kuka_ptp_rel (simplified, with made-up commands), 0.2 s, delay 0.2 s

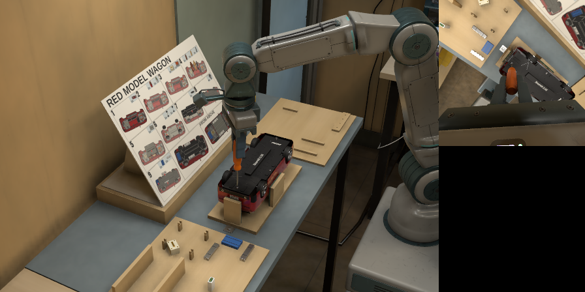R joints -34 11 -3 93 0 76 -13, 452 239 215, 1 -1 -100, 70 -71 1, 17. Torso joints 369. Camera -48 1219 983, 40 -72 -57, -88 -48 -2

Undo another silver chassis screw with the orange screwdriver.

PTP_REL {A1 2.50, A2 0.05, A3 2.93, A4 -0.09, A5 -0.77, A6 0.06, A7 -25.06}
GRIP(0.4)
